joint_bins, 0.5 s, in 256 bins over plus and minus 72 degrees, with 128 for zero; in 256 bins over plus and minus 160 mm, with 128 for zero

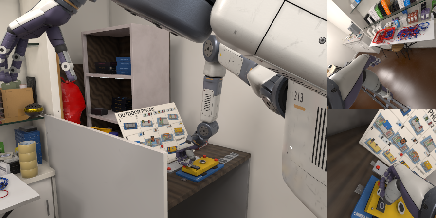R joints -36 120 -50 106 146 31 7, 279 -648 849, 1 -2 -100, 72 -69 2, 0, tips 17 39 102, 20 50 104, 7 44 72, -10 40 63, -21 39 57. L joints 116 -2 -85 60 -102 89 -118, 614 -87 1287, 0 -1 -100, -100 0 0, 96, tips 15 12 123, 21 -106 124, 4 -106 125, -13 -107 122, -28 -104 102. Torso joints 733. Base. Camera 383 411 1311, -1 -98 -18, -100 1 -1

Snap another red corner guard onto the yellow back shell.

134 134 121 133 127 129 132 0 128 128 128 128 128 128 128 128 125 128 128 125 128 129 125 128 130 128 132 128 128 130 255 128 128 128 128 128 128 128 128 128 128 128 128 128 128 128 128 128 128 128
